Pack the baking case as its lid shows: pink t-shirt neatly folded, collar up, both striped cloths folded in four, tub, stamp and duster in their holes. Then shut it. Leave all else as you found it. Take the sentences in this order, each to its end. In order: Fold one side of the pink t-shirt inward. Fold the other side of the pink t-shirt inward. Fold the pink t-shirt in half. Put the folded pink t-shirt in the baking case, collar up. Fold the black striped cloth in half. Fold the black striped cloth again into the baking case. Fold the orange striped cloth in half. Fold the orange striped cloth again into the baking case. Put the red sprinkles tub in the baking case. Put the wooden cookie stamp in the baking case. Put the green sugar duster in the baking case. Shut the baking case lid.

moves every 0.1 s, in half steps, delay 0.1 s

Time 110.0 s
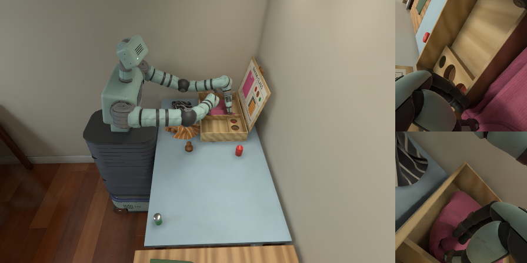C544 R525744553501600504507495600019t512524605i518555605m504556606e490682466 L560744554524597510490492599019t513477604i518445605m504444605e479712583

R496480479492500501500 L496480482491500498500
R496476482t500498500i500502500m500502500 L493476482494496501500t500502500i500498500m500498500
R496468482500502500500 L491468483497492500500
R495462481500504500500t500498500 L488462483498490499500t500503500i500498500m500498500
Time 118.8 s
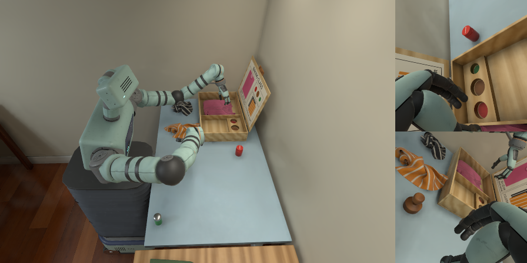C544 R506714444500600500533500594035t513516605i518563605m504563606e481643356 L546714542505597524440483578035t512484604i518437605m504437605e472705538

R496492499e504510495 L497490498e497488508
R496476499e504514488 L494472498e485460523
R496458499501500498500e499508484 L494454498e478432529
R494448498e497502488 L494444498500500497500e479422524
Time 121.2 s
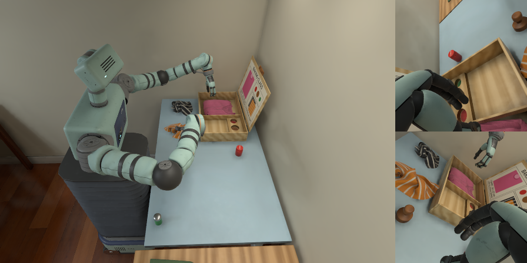C544 R506696444500600500533500594035t513516605i518563605m504563606e479643352 L523706552501599514456488589029t513481604i517440605m503438606e447683559

L431546525490518507500t500501500i501500500
L433550522492518504500i500499500m500501500
L434554520496516502500
L438558518497516500500e457536500
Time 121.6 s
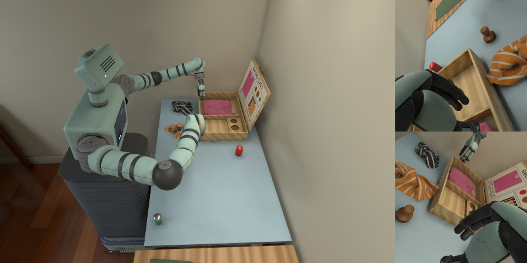C544 R506696444500600500533500594035t513516605i518563605m504563606e479643352 L508717557499600506469494595026t513480604i518441605m503440605e435688563

L443560515496516499500e464538495
L449562514497514500500e468534493
L453562512497514500500e474532491
L458560508497514500500
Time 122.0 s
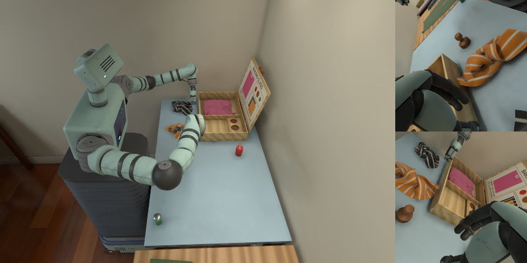C544 R506696444500600500533500594035t513516605i518563605m504563606e479643352 L495731561500600503480497598027t513480604i518441605m503441605e425696563

L464556508497512500500
L471548505497510500500
L478538503500508500500
L487518500
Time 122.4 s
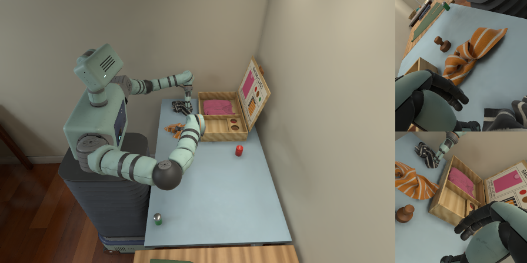C544 R506696444500600500533500594035t513516605i518563605m504563606e479643352 L487744563500600500490500599027t513480604i518441605m503441605e421702561

hold
hold
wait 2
L500496497
L501496496
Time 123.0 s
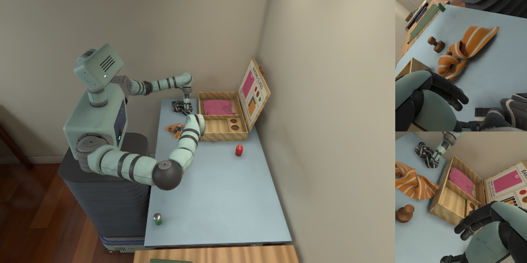C544 R506696444500600500533500594035t513516605i518563605m504563606e479643352 L486747564500600501491499600027t513480604i518441605m503441605e420703560

hold
hold
L498504499
L497514498
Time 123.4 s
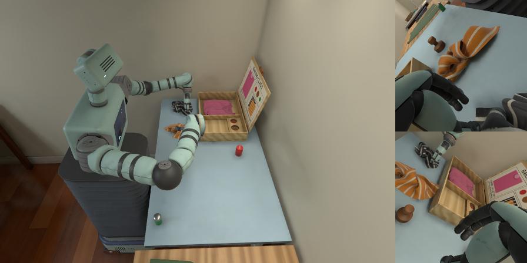C544 R506696444500600500533500594035t513516605i518563605m504563606e479643352 L486747563500600501491499600027t513480604i518441605m503441605e420703560

L497520498497500500500
L497522500
L497520500
L497516498
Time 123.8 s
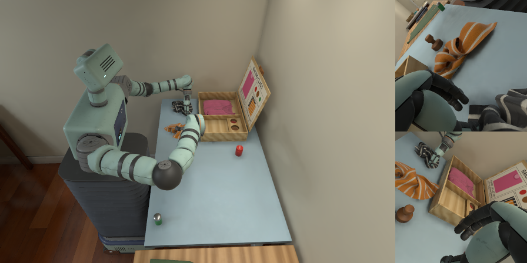C544 R506696444500600500533500594035t513516605i518563605m504563606e479643352 L486752563500600499491501600027t513480604i518441605m503441605e421705558

L497508498
hold
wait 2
L500498497
L500500497
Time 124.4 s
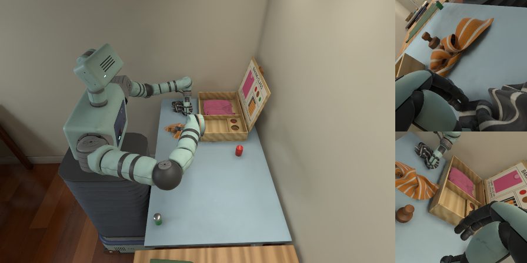C544 R506696444500600500533500594035t513516605i518563605m504563606e479643352 L486755563500600500491500600027t513480604i518441605m503441605e421706557

L498500499
L498500499
L497500498
L497500498t500499500i500502500m500501500
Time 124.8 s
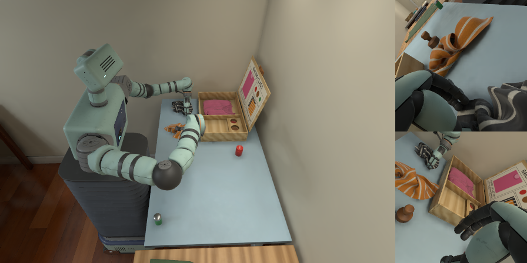C544 R506696444500600500533500594035t513516605i518563605m504563606e479643352 L486755563500600500491500600027t513480604i518441605m503441605e422706557

L497500500t500495500i500503500m500502500
L499500502t501489498i500506499m500504499
L499500502t501484496i500509498m500506499
L498500503t501486496i500509498m500506499
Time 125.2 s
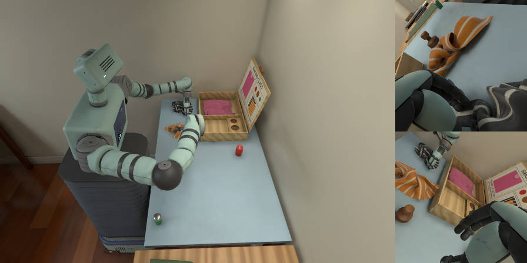C544 R506696444500600500533500594035t513516605i518563605m504563606e479643352 L486756564500600499491501600021t513476604i518443605m503443605e422707557

L498500503i500507498
Lt500494499i500505499m500503500
L497500500t500496499i500504499m500503500
L496500502
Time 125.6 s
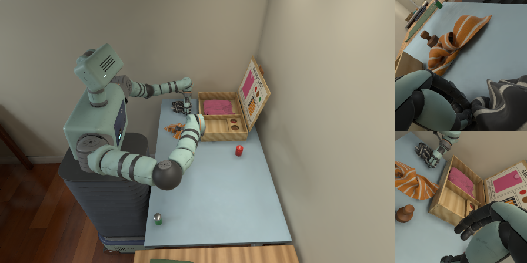C544 R506696444500600500533500594035t513516605i518563605m504563606e479643352 L486756564500600499491501600001t514464601i518452603m503449603e422706557

L498500503t500496499i500505499m500503500
L498500503t500495499
L498500503i499506499
L498502503t500494498m500503500
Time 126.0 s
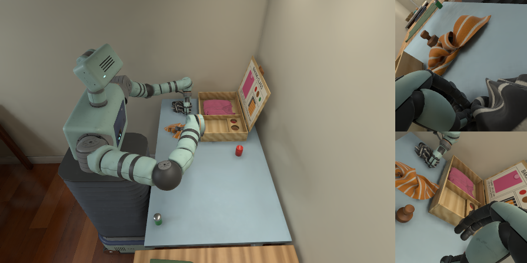C544 R506696444500600500533500594035t513516605i518563605m504563606e479643352 L486756565500600499491501600000t514463601i518452604m503451604e423706557

L498502503t500493497i499507498
L498502503m500504499
L498502503t501492497i500508498
L498502503
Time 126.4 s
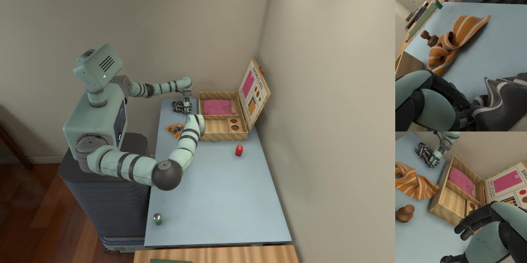C544 R506696444500600500533500594035t513516605i518563605m504563606e479643352 L486756566500600499491501600000t514464602i517452604m503453604e423706557

L496502502
Lt501491497i500508497m501503499
hold
L497500500t501490496
Lm500503499
L497502500
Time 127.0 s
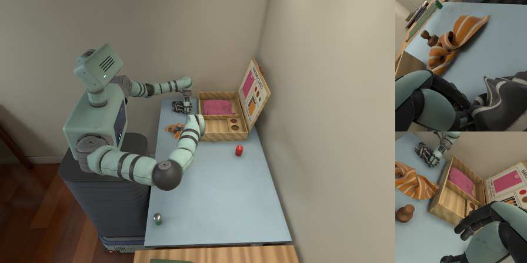C544 R506696444500600500533500594035t513516605i518563605m504563606e479643352 L486756566500600499491501600000t514464603i518453604m504454604e423706557

hold
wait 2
R494500501503500502500
R488506503508502509500e500526490
R482508504513502515500e499548484
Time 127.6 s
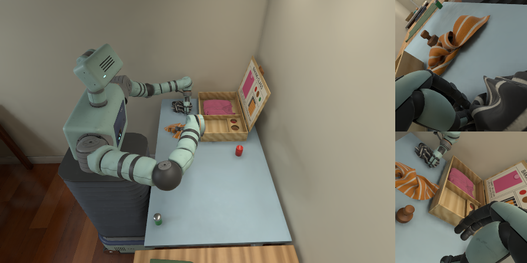C544 R506696444499600501533499594035t513516605i518563605m504563606e479644352 L486756566500600499491501600000t514464602i518453604m504454604e423706557

R479512501520502520500e496562479
R476512499526506525500e489574471
R475512496531510529500e481586465
R479510489536512532500e471596462
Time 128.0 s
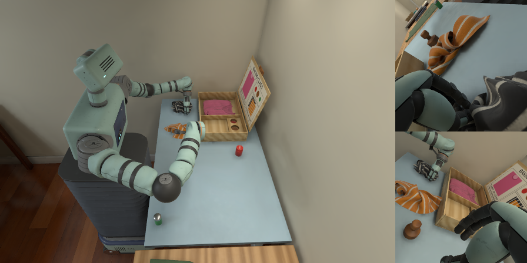C544 R501699445485598516537491593035t513516605i518563605m504563606e478657347 L486756566500600499491501600000t514464602i518453604m504454604e423706557

R481508478537514534500e459602458
R487506467539518535500e444604455
R494508452540524533500e428604455
R499510439538528532500e414598454
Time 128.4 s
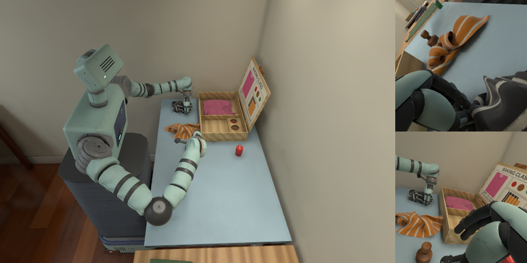C544 R497701442465583544551478583035t513516605i518563605m504563606e469678337 L486756566500600499491501600000t514464602i518453604m504454604e423706557

R502514426537532531500e403588456
R503516414534534528500e395576460
R501520407529534525500e390562463
R497522402526536522500e388548469
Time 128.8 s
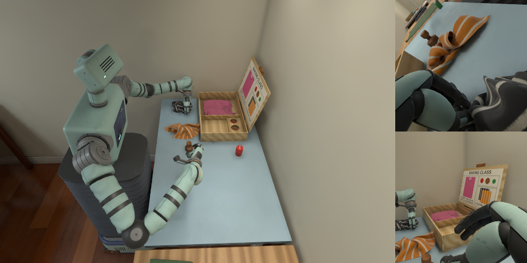C544 R497703427462557573574472561035t513516605i518563605m504563606e448697327 L486756566500600499491501600000t514464602i518453604m504455604e423706557

R493522401521534519500e391534474
R489522406515532517500e400522479
R486520416512528514500e412512483
R485516428509524512500e426506488
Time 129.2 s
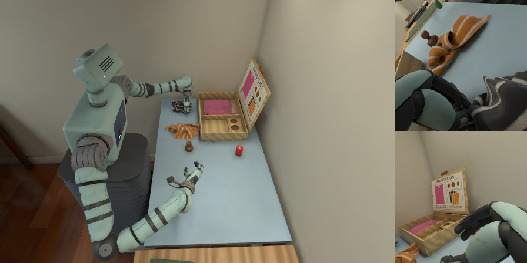C544 R497708405477540589591477534035t513516605i518563605m504563606e424705321 L486756566500600499491501600000t514464602i518453604m504455604e423706557

R485512441506520509500
R488508456504514505500
R492504474502508504500
R496500489
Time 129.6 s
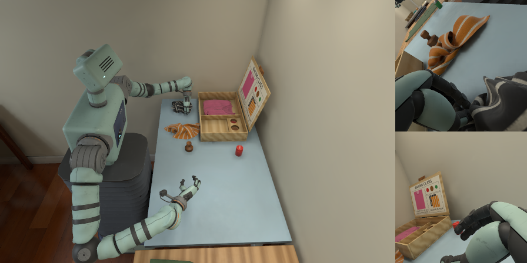C544 R495711392488534593597482519035t513516605i518563605m504563606e410705318 L486756566500600500491500600000t514464602i518453604m504455604e423706557

hold
R499498502
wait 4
R499498502
hold
hold
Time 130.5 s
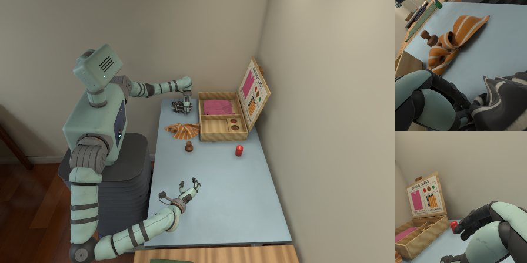C544 R494711390489534594597483518035t513516605i518563605m504563606e409705318 L486756566500600500491500600000t514464602i518453604m504455604e423706557

R500498500 L498486499500496500500
L498476499500490500500
L496468499498488499500t500490496i499508497
L497462498498488499500
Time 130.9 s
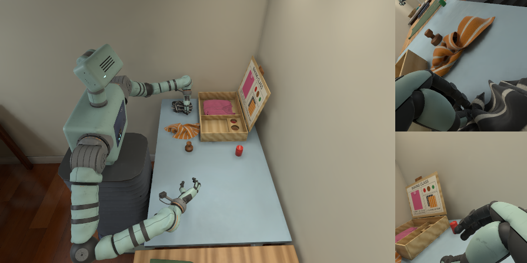C544 R495711391489534594597483518035t513516605i518563605m504563606e409705318 L486753566500600500486500599000t514464602i518453604m504456603e422705558

L497458498498488499500m500501500
L498458496497486500500
L500454497497486500500
L500452497498486499500
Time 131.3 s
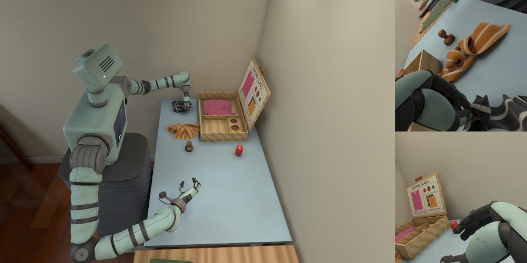C544 R495711391489534594597483518035t513516605i518563605m504563606e409705318 L486744566500600498476502597000t514463602i517453604m504457603e417703561

L498450496498484499500i500509497
L498448493497484500500
L499444494496482499500
L499444494497482498500t501490496e486488509
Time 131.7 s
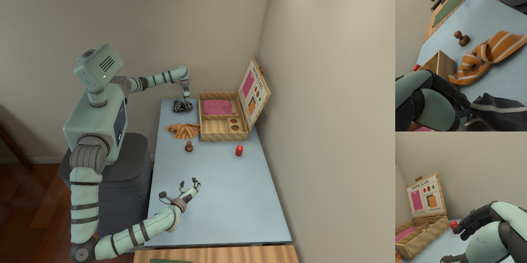C544 R495711391489534594597483518035t513516605i518563605m504563606e409705318 L486733565501600497465503594000t514463602i518453605m504457603e413698564

L499442494498482499500
L500438493496482499500
L499434492492482497500m500501499
L499430492489482494500
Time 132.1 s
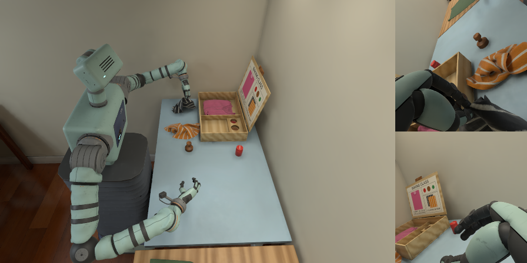C544 R495711391489534594597483518035t513516605i518563605m504563606e409705318 L486720563503600495452506587000t514463602i518453605m504457603e409694567

L502424491488482493500m500501500
L506422489486482492500
L505420486486480492500e495486506
L505418486486480492500t501490496
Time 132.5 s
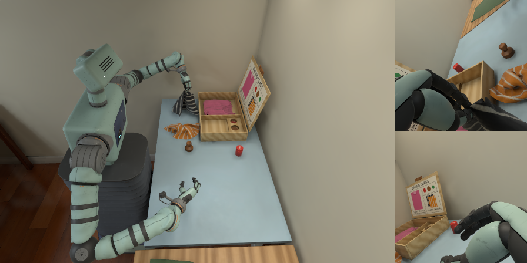C544 R495711391489534594597483518035t513516605i518563605m504563606e409705318 L488704561510599487440517579000t514463602i518453605m504458603e406689570

L507418485486480492500
L509420482486480492500i499510496
L509424479486482492500
L508430476486480492500
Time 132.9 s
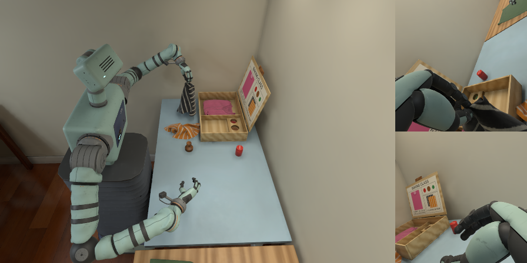C544 R495711391489534594597483518035t513516605i518563605m504563606e409705318 L490686557518596479430528566000t514463602i518453605m504458603e405685571

L508438476488480493500
L508446473486482495500
L510454464485488496500
L511458456486492499500e517494501
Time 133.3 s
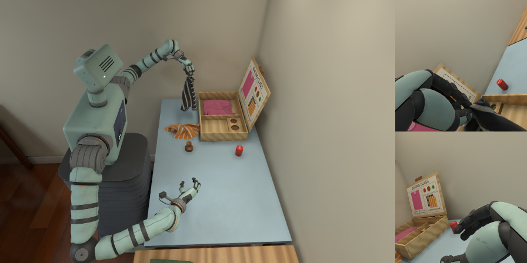C544 R495711391489534594597483518035t513516605i518563605m504563606e409705318 L493673551526593472423537552000t514463602i519453605m504458603e405681572

L513458444486494499500t501490496
L513460434486496499500
L512464426486496502500
L512466421486494502500m500501500
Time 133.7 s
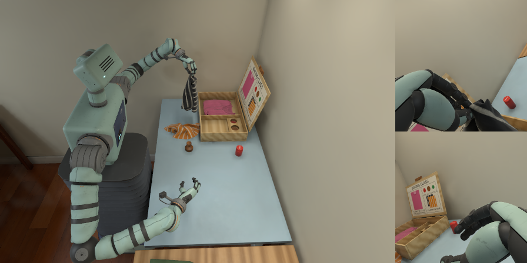C544 R495711391489534594597483518035t513516605i518563605m504563606e409705318 L496665538527589464421542545000t514462602i519453605m504458603e408679573

L512470419486494499500
L512474419486496499500
L512482421486496502500m500501499
L511488423486496502500
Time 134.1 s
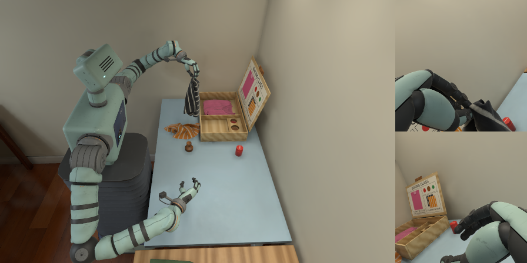C544 R495711391489534594597483518035t513516605i518563605m504563606e409705318 L500659520527586456419545537000t513462603i519453605m504458604e413673574

L512494426488496503500e528482499
L512496429489498504500
L512498431491498506500
L514498433491498506500t501489496
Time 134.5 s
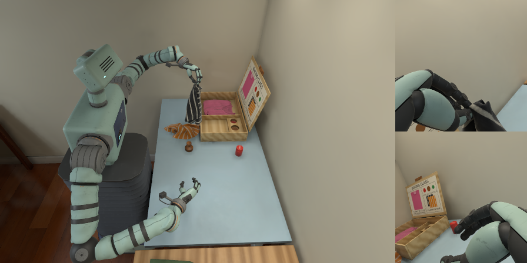C544 R495711391489534594597483518035t513516605i518563605m504563606e409705318 L503658503526583450416545531000t513462603i519453605m504458603e420667573

L514498433491500506500
L513500434491500506500
L511502436492500507500m500501500e563512477
L510502437492498507500i498511496
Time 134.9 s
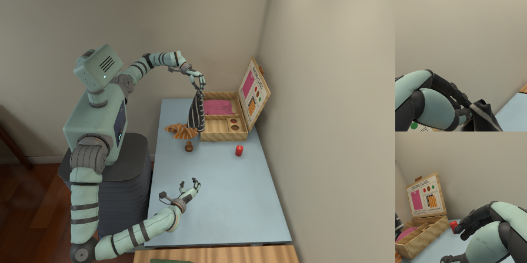C544 R495711391489534594597483518035t513516605i518563605m504563606e409705318 L506658488522580444414543528000t513462603i519453605m504458603e430662571

L510502437491498506500
L509502439491500506500m500502499
L509502442492500507500t502489495i499511496
L510504444494498505500
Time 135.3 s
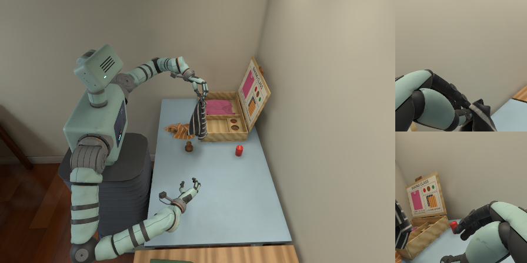C544 R495711390489534594597483518035t513516605i518563605m504563606e409705318 L509660474518578440412540524000t513462603i517453605m503458603e443666565

L509506446494498505500
L506506449494500505500t502488495
L506506452494500505500
L507506455495500504500
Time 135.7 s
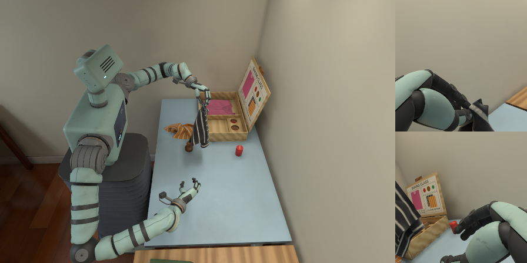C544 R495711390489534594597483518035t513516605i518563605m504563606e409705318 L512661462515575436410537522000t512463603i517454605m503459603e454669557

L506506456495500504500i500511496
L506508459495498504500
L506508462495498504500
L503506467495500504500
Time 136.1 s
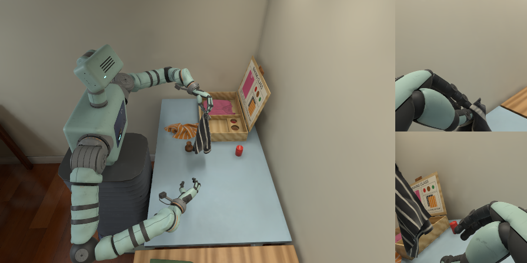C544 R495711390489534594597483518035t513516605i518563605m504563606e409705318 L514664452513573433408535520000t513463603i518454605m503459603e462672550

L502502481
hold
L496498502
hold
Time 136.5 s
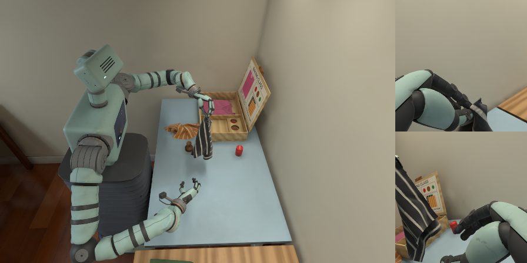C544 R495711390489533594597483518035t513516605i518563605m504563606e409705318 L514665448512572432408534520000t513463603i519454605m503459603e465674546

hold
hold
L498498503
L496498505
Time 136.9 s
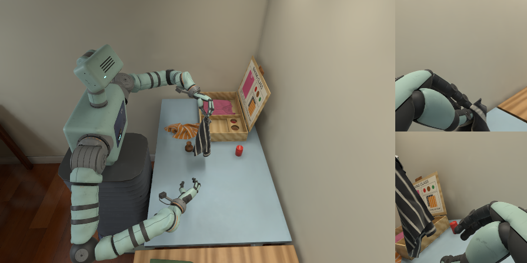C544 R495711390489533594597483518035t513516605i518563605m504563606e409705318 L514665449512572432408534520000t513463603i519454605m503459603e464674546

hold
hold
hold
hold
